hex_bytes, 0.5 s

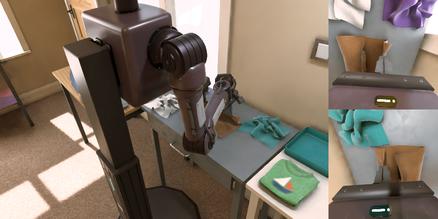R 250 745 940, 19 97 15, -76 24 -60, 2. L 141 744 1082, 20 97 15, 76 -25 60, 2. Base. Camera 1613, -6 59 80, 100 10 0

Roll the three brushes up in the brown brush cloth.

7F89CD75391F7F880DF8880262E75D6EF7F9801F89800800800
